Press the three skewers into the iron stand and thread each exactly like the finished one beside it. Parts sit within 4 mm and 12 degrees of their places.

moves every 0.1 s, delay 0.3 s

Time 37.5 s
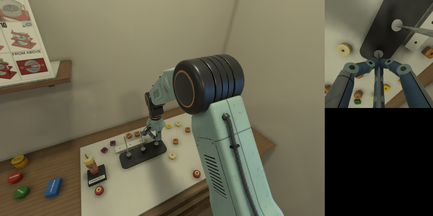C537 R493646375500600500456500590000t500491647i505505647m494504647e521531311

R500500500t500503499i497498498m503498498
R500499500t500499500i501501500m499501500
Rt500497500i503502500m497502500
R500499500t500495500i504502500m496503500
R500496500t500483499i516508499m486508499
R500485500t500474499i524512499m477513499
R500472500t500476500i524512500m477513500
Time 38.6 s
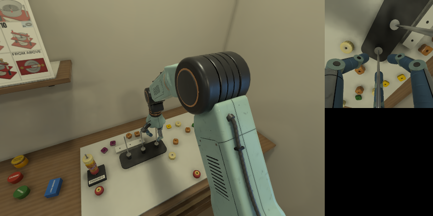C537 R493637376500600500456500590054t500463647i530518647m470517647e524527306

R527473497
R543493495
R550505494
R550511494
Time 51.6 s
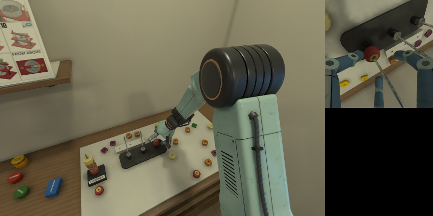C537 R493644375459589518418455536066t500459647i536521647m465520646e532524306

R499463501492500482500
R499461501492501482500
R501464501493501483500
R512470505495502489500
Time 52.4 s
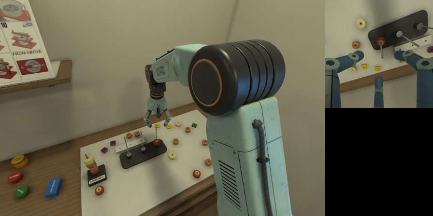C537 R499615377500600500410500543066t500459647i536521647m464520646e529522301

R528534511500504500500
R524539508500504499500
R519541507500504499500
R514543505500504500500
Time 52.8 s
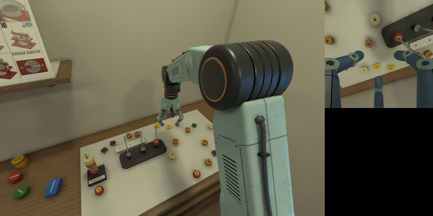C537 R514625382499600500413500549066t500459647i536521647m464520646e532524306

R510544504500504500500
R506539502501504500500
R503530501
R501517500
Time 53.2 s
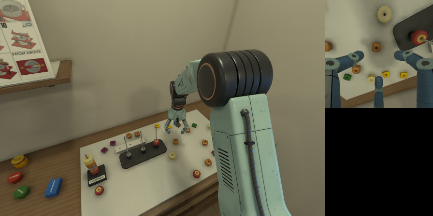C537 R521644385500600499416500554066t500459647i536521647m464520646e533531315

R500505500500501500500
hold
hold
R500515500t500505500i495497500m504498500
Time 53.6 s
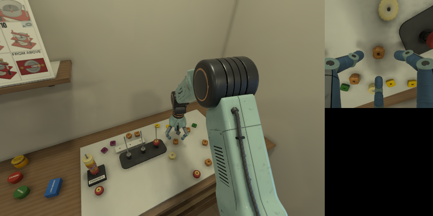C537 R521652385500600500417500556066t500459647i536521647m464520646e532534318

R500530499500499500500
R500528500t500505500m504498500
R500518500t500505500i495497500m504498500
R500510499t500505500i495497500m504498500
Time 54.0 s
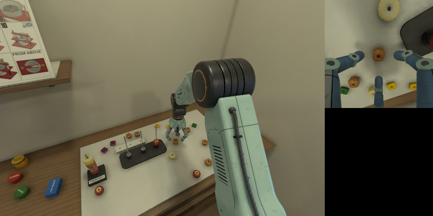C537 R521659385500600500417500556060t500462647i533519647m467519646e532537322

R500505499t500505500i495497500m504498500
Rt500505500i495497500m504498500
Rt500505500i495497500m504498500
Rt500505500i495497500m504498500
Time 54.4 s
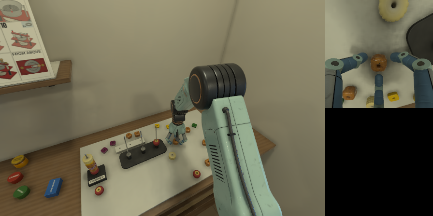C537 R521664385500600500417500556049t500468647i527516647m471517646e531539324

Rt500505500i495497500m504498500
Rt500505500i495497500m504498500
Rt500505500i495497500m504498500
Rt500500499i499499500m504498500
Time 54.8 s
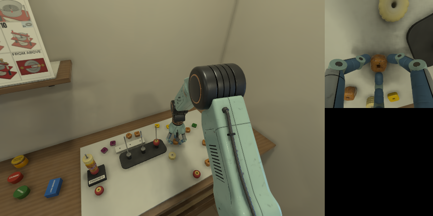C537 R521664385500600500417500556037t500474647i522513647m475514646e531539324

Rt500499499m504497500
Rt500499500m504497500
Rt500505499i494496498m502498499
Rt500509498i489494496m505497497
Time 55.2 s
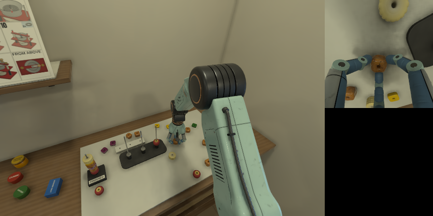C537 R521664385500600500417500556033t500475646i520512648m479512647e531539324

Rt500509497m505497497
R500498500i491494496m506497497
R498487500500498500500m507497497
R496474499500496500500
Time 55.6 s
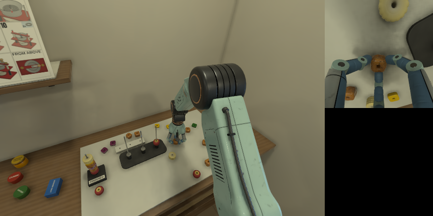C537 R521664385500600500417500556030t500477647i519512647m479512646e531539324

R491463497500492499500
R487458495500490499500
R483455494500489500500
R482456493500489500500
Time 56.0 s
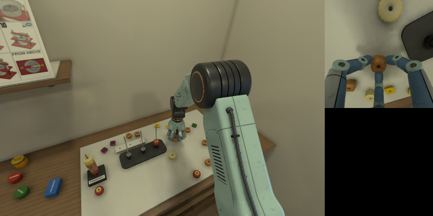C537 R519654384500600500413500550030t500477646i519512647m480512646e531534319

R481457493500489500500t500508497i490492495m508496497
R479457493499488500500i489492494m509495496
R477458492499489500500t500509497i489491494
R476459492500489500500
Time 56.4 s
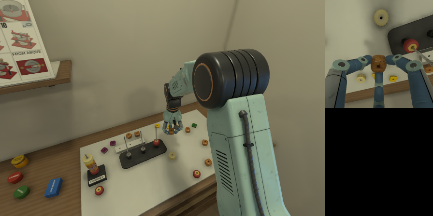C537 R512635381500600501406500535029t500477646i519512647m480512646e530526309

R476461492500489500500
R474463492499489501500t500508497i491493495m507496497
R476469492499490501500t500509497i489492495m508495497
R480477493500493500500t500508497i491493495m507496497
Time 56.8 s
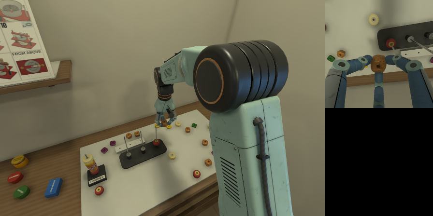C537 R501616378501600501402501518029t500477647i519511647m480511646e529522301

R488487496500496500500t500507497i492494496m506497498
hold
hold
hold
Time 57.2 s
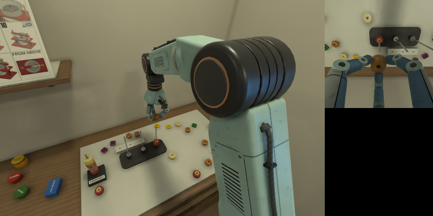C537 R493606375500600500400500507029t500477647i519511647m480511646e527521298

R502519501
R503537501
R502535501
R500525500i491493496m507496497
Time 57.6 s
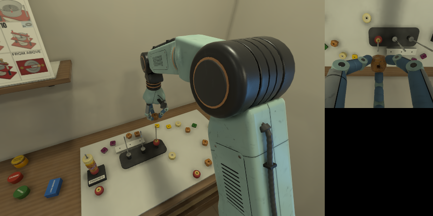C537 R493609375500600500400500507029t500477646i519511647m480512646e527521299

R500532499t500508497i490492495m508495497
R500547500i491493496m507496497
R500552501t500507497m506496497
R500551501t500508497m507495497
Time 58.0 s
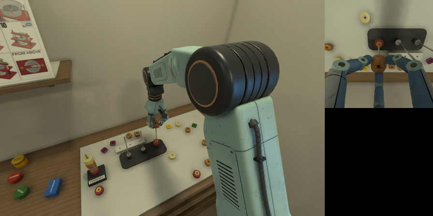C537 R493624375500600500400500507029t500477646i519511647m480512646e525524303

R500536501t500509497i489492495m508495497
R500521502t500508497i490493495m507495497
R500508502t500507498i492494496m505496498
R500503501t500508497i490494496
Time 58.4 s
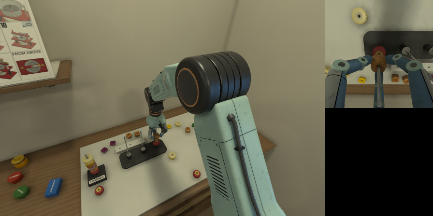C537 R493644375500600500400500507029t500477646i519511647m481512646e522530311

R500500501i489493495m506495497
Rt500510496i487492494m508494496
Rt500507497i491494496m506496497
R500500501t500502499i497498499m502499499
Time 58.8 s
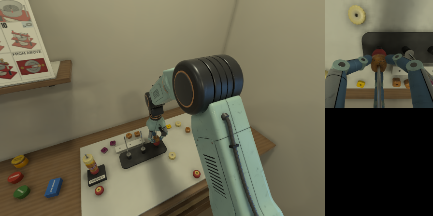C537 R493646376500600500400500507029t500477647i520511647m481512646e521531312

Rt500499500i501501500m499501500
Rt500497500i503502500m497502500
R500497501t500495500i504502500m495502500
R500485501t500483499i515509499m485508500
R500471500t500485500m487507501
R500459499t500490500i510506499
R500452499i503502500m496502500
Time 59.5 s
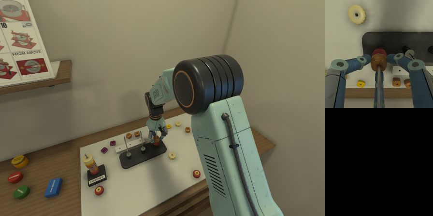C537 R493645376500600500400500507038t500473647i523513647m477514646e522530310

R501449498500502500500
R505452496500504500500
R518471486499509500500
R531493475499513500500
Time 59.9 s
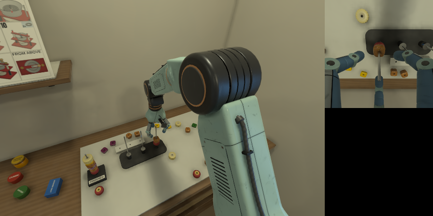C537 R493627376500600500400500507064t500460647i535520646m466520647e525524303

R537509471500515500500
R537519471500515500500
R535524472499515499500
R533526474499514499500
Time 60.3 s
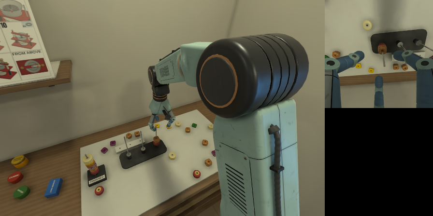C537 R503617368499600500403499522064t500460647i535520647m466520646e532517292

R534528474500515500500
R533528474500515500500
R533530474500515499500
R532530475500514499500
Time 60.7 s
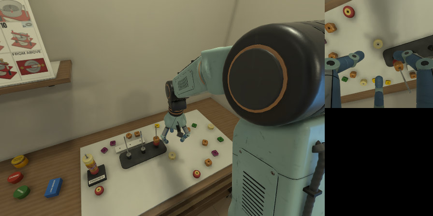C537 R518628356500600500410500544064t500460647i535520647m466520646e537514286

R531530475499514500500
R530530476499514500500
R527528479500513499500
R521522484500510499500
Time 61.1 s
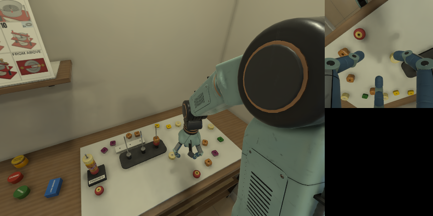C537 R532641344500600501422499563064t500460647i535520647m466520646e540514286

R511512491500506499500
R503504497
hold
R500500500
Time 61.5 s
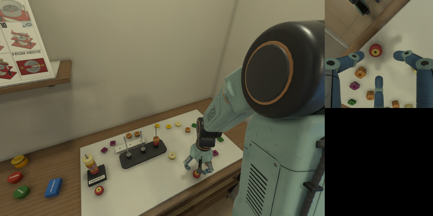C537 R543652336500600500434500575064t500460647i535520647m466520646e542515289

R500502500t500505500i496497500m504497500
R500517500
R500532500t500505500i496497500
R500531501t500505500i495498500m504498500
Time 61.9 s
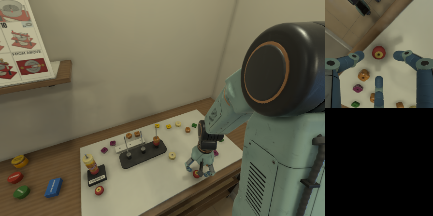C537 R543652335500600500435500576064t500460647i535520647m466520646e542515290

R500521500t500505500i495498500m504498500
R500511499t500505500i495498500m504498500
R499505500t500505500i496497500m504498500
R499502500t500505500i496497500m504498500
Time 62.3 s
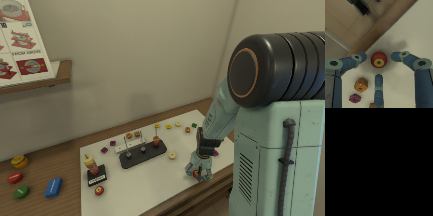C538 R543664335500600500435500576052t500467647i529517647m470517646e541521302

Rt500505500i496497500m504498500
Rt500505500i495498500m504498500
Rt500505500i495498500m504498500
Rt500505500i495498500m504498500
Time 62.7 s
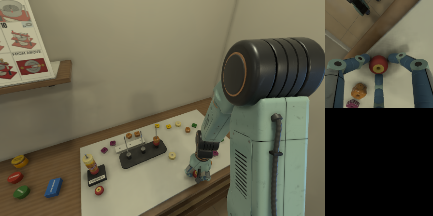C537 R543666335500600500435500576039t500474647i524513647m475514646e541522303

Rt500499500i500499500m501499500
Rt500503499i496496498m504497499
Rt500507497i491494496m508495497
Rt500510496i488493494m511494495
